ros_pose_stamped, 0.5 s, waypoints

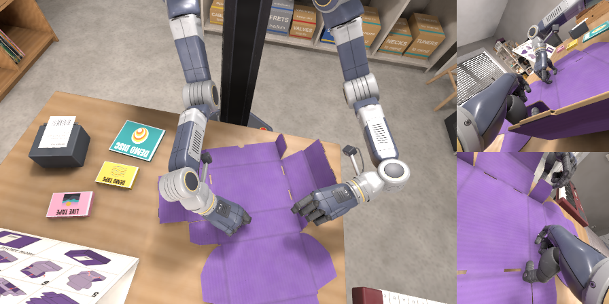R 594 -75 758, 2 1 -100, 29 96 2, 26, tips 17 19 106, 16 77 107, 6 43 74, -10 40 66, -21 40 59. L 594 114 827, 16 -50 -85, -26 81 -53, 24, tips 17 -21 106, 16 -76 108, 6 -44 74, -10 -40 66, -21 -39 60. Base. Camera 786 -118 1475, -50 6 -86, 3 100 5
right_pose: {position: {x: 0.5938, y: -0.0754, z: 0.7585}, orientation: {x: 0.148, y: 0.989, z: 0.008, w: 0.009}}
right_gripper: {position: 0.0262}
right_thumb: {thumb_x: 0.0169, thumb_y: 0.0187, thumb_z: 0.1061}
right_index: {index_x: 0.0165, index_y: 0.0765, index_z: 0.1073}
right_middle: {middle_x: 0.0060, middle_y: 0.0434, middle_z: 0.0743}
right_ring: {ring_x: -0.0097, ring_y: 0.0402, ring_z: 0.0659}
right_little: {little_x: -0.0214, little_y: 0.0395, little_z: 0.0590}
left_pose: {position: {x: 0.5936, y: 0.1139, z: 0.8274}, orientation: {x: -0.150, y: 0.950, z: -0.270, w: 0.044}}
left_gripper: {position: 0.0236}
left_thumb: {thumb_x: 0.0173, thumb_y: -0.0210, thumb_z: 0.1057}
left_index: {index_x: 0.0164, index_y: -0.0756, index_z: 0.1076}
left_middle: {middle_x: 0.0062, middle_y: -0.0435, middle_z: 0.0744}
left_ring: {ring_x: -0.0099, ring_y: -0.0402, ring_z: 0.0662}
left_little: {little_x: -0.0213, little_y: -0.0391, little_z: 0.0596}
base: {forward: 0.0000, left: 0.0000, turn_left: 0.000}

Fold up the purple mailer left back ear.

right_pose: {position: {x: 0.5905, y: -0.0748, z: 0.7399}, orientation: {x: 0.148, y: 0.989, z: -0.002, w: 0.000}}
right_gripper: {position: 0.0329}
right_thumb: {thumb_x: 0.0213, thumb_y: 0.0176, thumb_z: 0.1070}
right_index: {index_x: 0.0142, index_y: 0.0871, index_z: 0.1122}
right_middle: {middle_x: 0.0060, middle_y: 0.0435, middle_z: 0.0739}
right_ring: {ring_x: -0.0098, ring_y: 0.0404, ring_z: 0.0656}
right_little: {little_x: -0.0212, little_y: 0.0395, little_z: 0.0594}
left_pose: {position: {x: 0.6036, y: 0.0581, z: 0.7929}, orientation: {x: -0.158, y: 0.980, z: -0.117, w: 0.019}}
left_gripper: {position: 0.0274}
left_thumb: {thumb_x: 0.0165, thumb_y: -0.0176, thumb_z: 0.1069}
left_index: {index_x: 0.0164, index_y: -0.0757, index_z: 0.1076}
left_middle: {middle_x: 0.0063, middle_y: -0.0435, middle_z: 0.0748}
left_ring: {ring_x: -0.0100, ring_y: -0.0402, ring_z: 0.0664}
left_little: {little_x: -0.0206, little_y: -0.0391, little_z: 0.0596}
base: {forward: 0.0000, left: 0.0001, turn_left: 0.001}
